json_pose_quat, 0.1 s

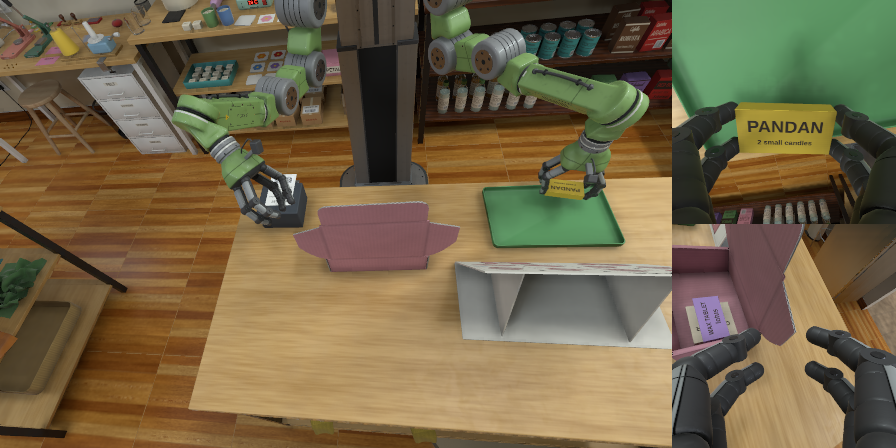R 668 -217 236, 49 58 -64, 87 -34 36, 40, tips 18 -28 146, 18 28 146, -18 28 147, -18 -28 146. L 504 471 59, 0 0 -100, -23 -97 0, 81, tips 18 50 147, 18 -47 147, -18 -47 146, -18 49 147. Base. Camera 1100 19 829, -54 -15 -83, -5 99 -14
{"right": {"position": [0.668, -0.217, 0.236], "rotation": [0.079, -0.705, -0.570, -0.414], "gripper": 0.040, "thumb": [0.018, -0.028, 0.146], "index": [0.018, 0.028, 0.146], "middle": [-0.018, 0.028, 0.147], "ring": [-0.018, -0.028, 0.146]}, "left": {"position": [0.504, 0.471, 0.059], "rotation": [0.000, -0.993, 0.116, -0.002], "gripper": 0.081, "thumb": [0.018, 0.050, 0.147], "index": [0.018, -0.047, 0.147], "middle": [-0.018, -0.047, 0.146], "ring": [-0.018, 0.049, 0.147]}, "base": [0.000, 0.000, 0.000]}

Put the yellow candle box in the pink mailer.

{"right": {"position": [0.668, -0.218, 0.236], "thumb": [0.018, -0.027, 0.146], "index": [0.018, 0.027, 0.146]}, "left": {"position": [0.504, 0.471, 0.099], "rotation": [-0.001, -0.993, 0.116, -0.001], "gripper": 0.066, "thumb": [0.018, 0.040, 0.147], "index": [0.018, -0.030, 0.146], "middle": [-0.018, -0.030, 0.145], "ring": [-0.018, 0.030, 0.145]}}
